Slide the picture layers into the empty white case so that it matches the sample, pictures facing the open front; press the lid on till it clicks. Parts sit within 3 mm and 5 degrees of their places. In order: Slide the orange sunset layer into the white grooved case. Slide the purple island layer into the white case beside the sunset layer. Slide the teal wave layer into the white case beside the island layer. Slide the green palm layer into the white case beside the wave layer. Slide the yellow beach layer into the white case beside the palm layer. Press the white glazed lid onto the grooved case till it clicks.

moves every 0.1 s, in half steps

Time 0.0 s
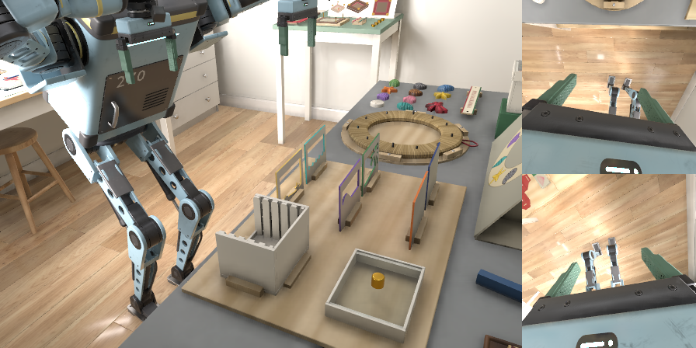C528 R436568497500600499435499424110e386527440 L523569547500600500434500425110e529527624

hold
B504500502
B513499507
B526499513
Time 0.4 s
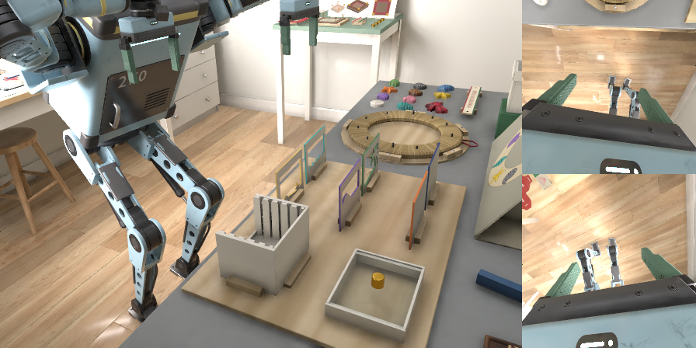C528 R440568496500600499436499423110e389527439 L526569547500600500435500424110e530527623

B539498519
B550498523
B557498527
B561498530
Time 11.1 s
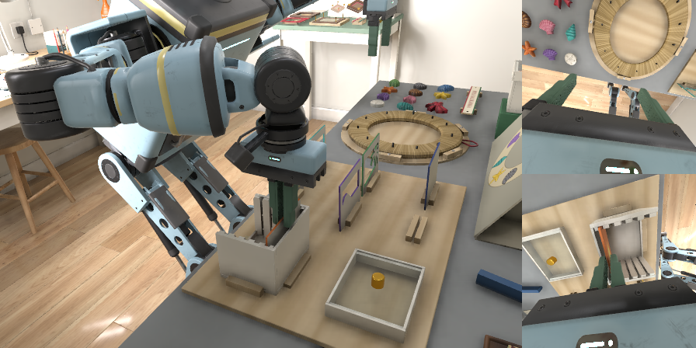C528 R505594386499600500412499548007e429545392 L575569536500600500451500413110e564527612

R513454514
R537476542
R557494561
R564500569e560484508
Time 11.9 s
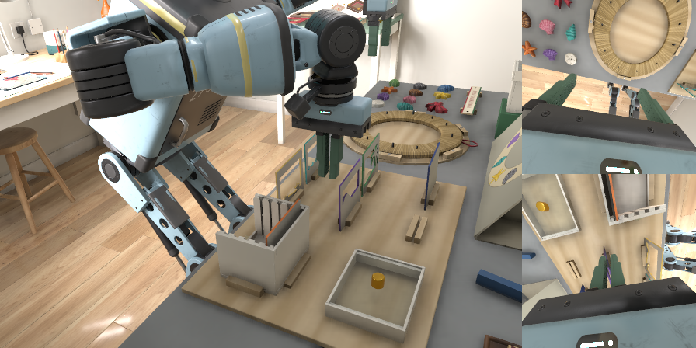C528 R527588409499600500412499548007e451539396 L575569536500600500451500413110e564527612

R558500564
R544500549e546490520
R528500531
R512498512
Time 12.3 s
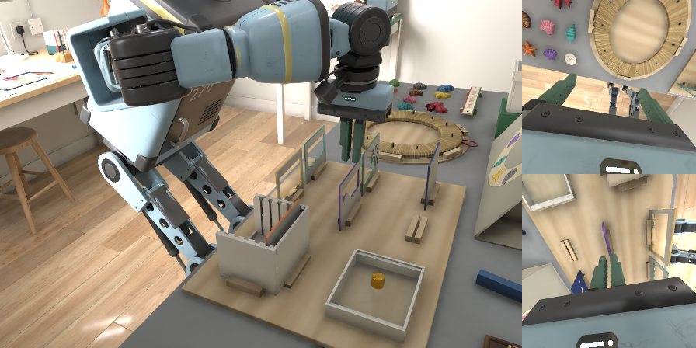C528 R537587420499600500412500548007e462538400 L575569537500600500451500413110e564527612

hold
hold
hold
hold
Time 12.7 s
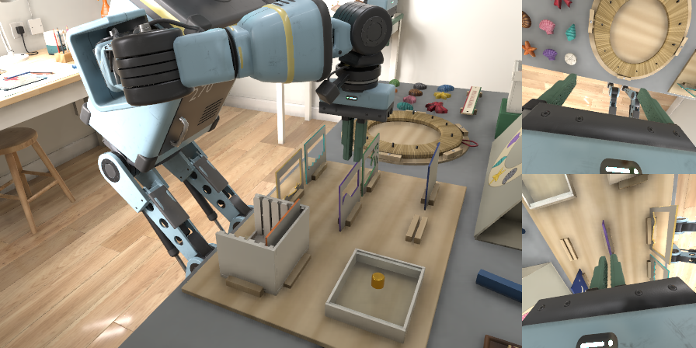C528 R537587421500600500412500548007e463538400 L575569536500600500451500413110e564527612

R497518501500500500519
R495534502
R496536500
R500530500
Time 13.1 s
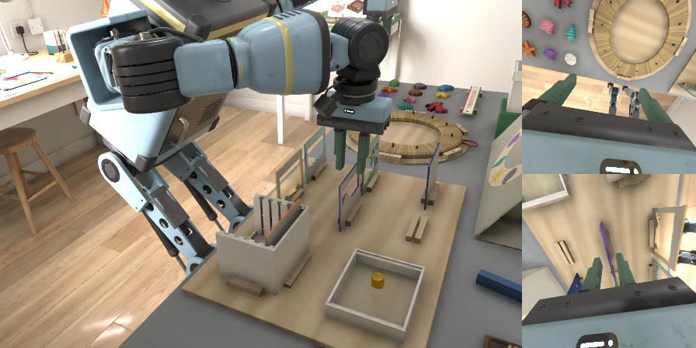C528 R536594421499600500412500548026e462540400 L575569536500600500451500413110e564527612

R505522498
R506516496
R503508497
R503502499
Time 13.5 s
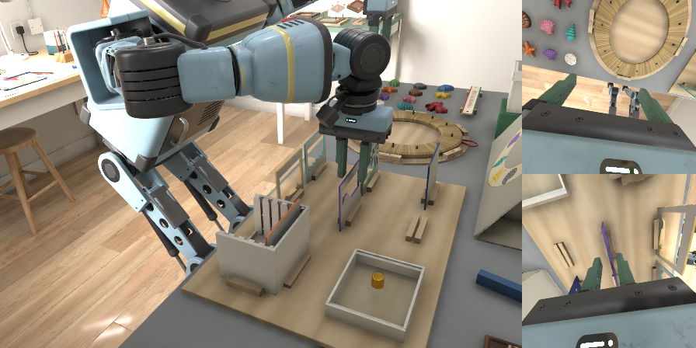C528 R537597420499600500412499548026e463542400 L575569536500600500451500413110e564527612

hold
hold
R500500500500500500474
hold
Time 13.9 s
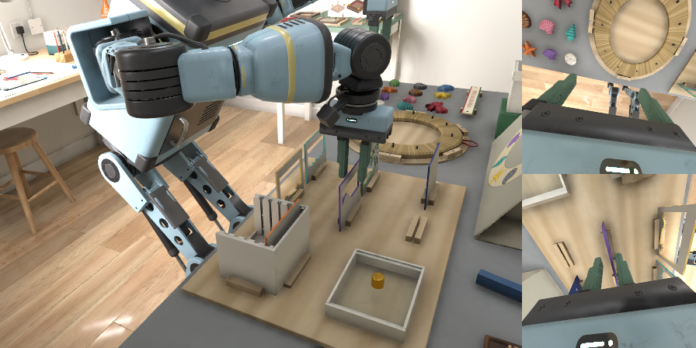C528 R537597420500600500412500548017e463542400 L575569536500600500451500413110e564527612

hold
hold
R500494500
R500468500
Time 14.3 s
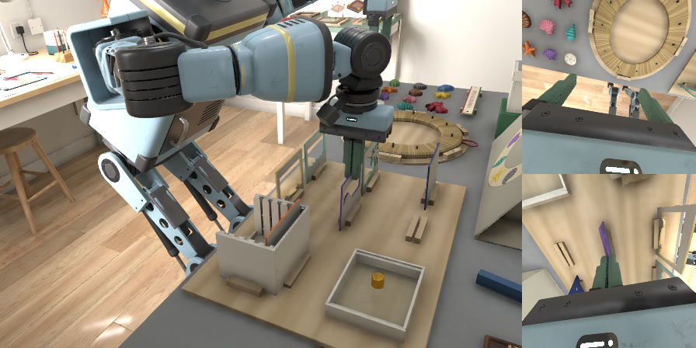C528 R537595420499600500412499548002e463542400 L575569536500600500451500413110e564527612

R496440498
R484428487
R470428474497500501500e467464495
R457430462
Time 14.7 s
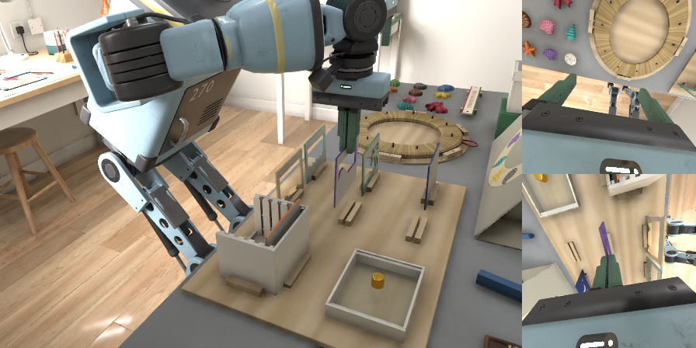C528 R533580416500600499412500548002e459535399 L575569536500600500451500413110e564527612

R449436456497500501500
R443446450497500503500
R438458445
R434476441497500503500
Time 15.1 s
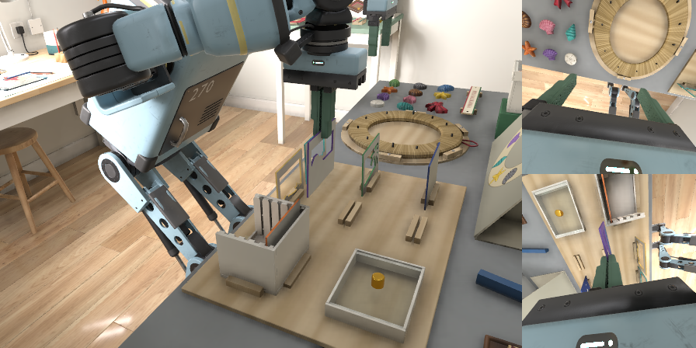C528 R520569405498600497412500548002e448532396 L575569537500600500451500413110e564527612

R431488438497500503500
R431498438497500503500
R436504442497500503500e440508492
R449516456497500503500
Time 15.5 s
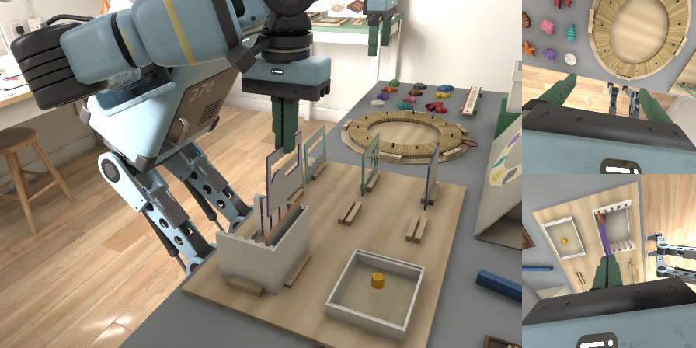C528 R506569392497600494412500548002e434535394 L575569536500600500451500413110e564527612

R467524471
R485520485
hold
hold
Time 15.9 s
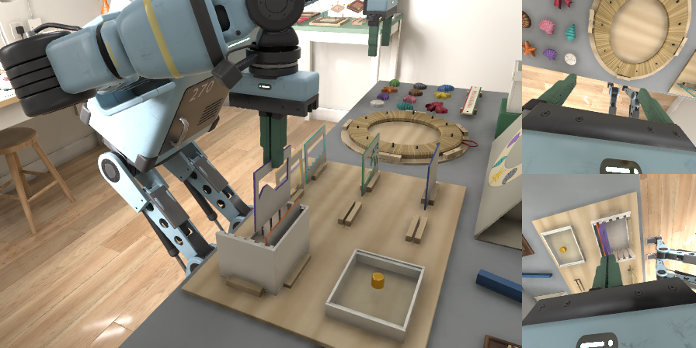C528 R503572389496600494412499547002e430537393 L575569536500600500451500413110e564527612

hold
hold
R499510497
R499520497
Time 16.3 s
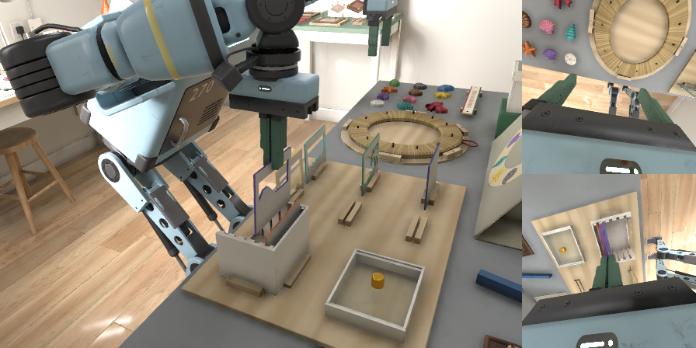C528 R502573389496600494412499547002e429537393 L575569536500600500451500413110e564527612

R500522500
R502518501
R499520497503500499500
R496526494506500496500
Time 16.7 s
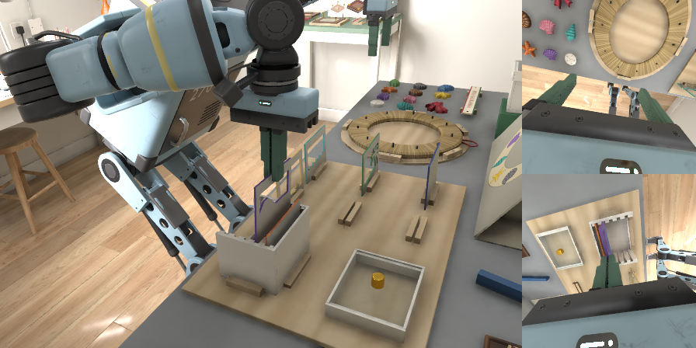C528 R502578388497600495412499547002e429539393 L575569537500600500451500413110e564527612

R496540494509500495500
R498554495508500497500
R499560497
R498558499
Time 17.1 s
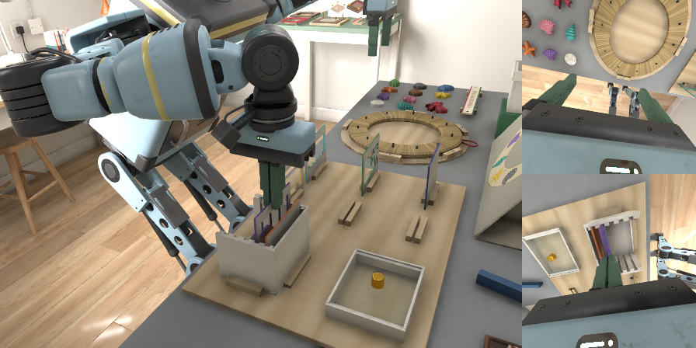C528 R502590388499600500412499547002e426543392 L575569536500600500451500413110e564527612

R498544499
R500528500
R500514500
hold
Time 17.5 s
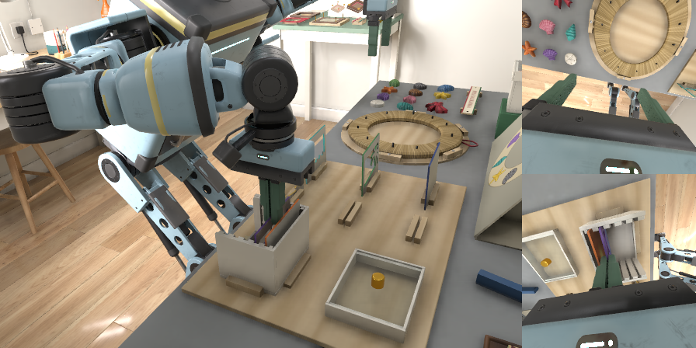C528 R502595388499600500412499547002e425546392 L575569536500600500451500413110e564527612

hold
R500502500500500500510
R500502500500500500507
hold
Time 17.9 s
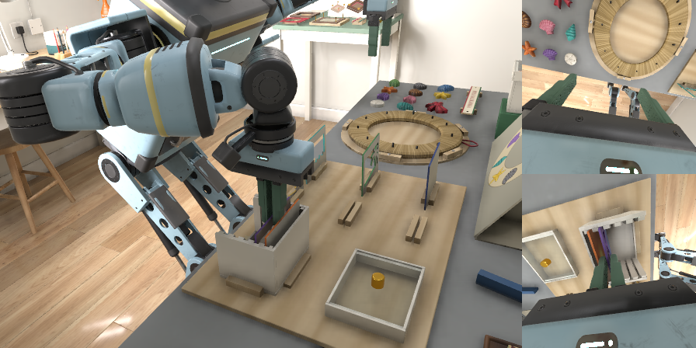C528 R502595388499600500412499547007e425546392 L575569536500600500451500413110e564527612

hold
R502484501
R500458500e501480503
R508454523
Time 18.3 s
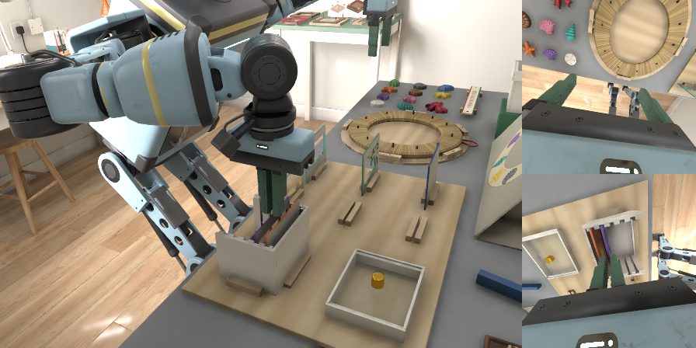C528 R502590388499600500412499548007e425544392 L575569536500600500451500413110e564527612

R522474561
R531494590
R535500602
R535500606
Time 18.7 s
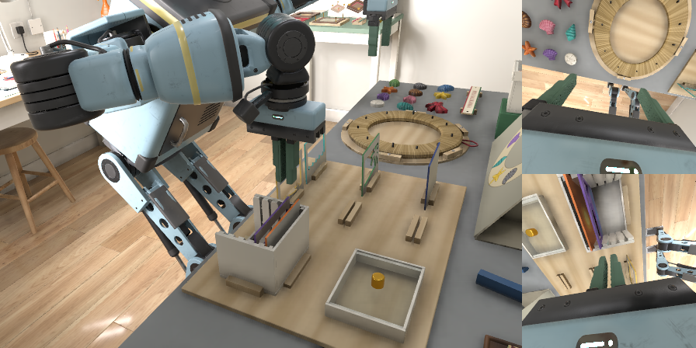C528 R508588408499600500412499547007e432542392 L575569536500600500451500413110e564527612

R535500606e558484507
R536500604e561478511
R536498604e567478516
R536498604
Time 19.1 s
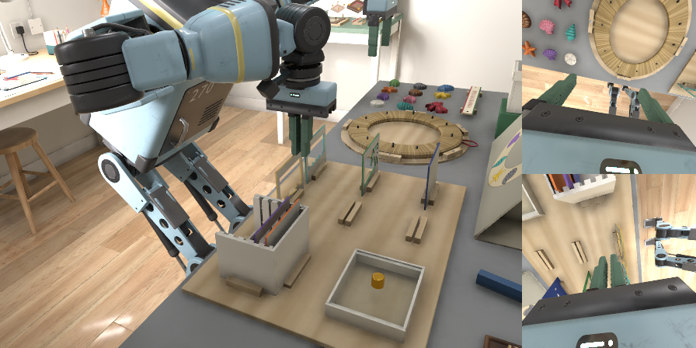C528 R516588431499600499412499548007e446537395 L575569536500600500451500413110e564527612

R536498604
R536500604501500498500
R535500606e580482536
R533498597e574478540
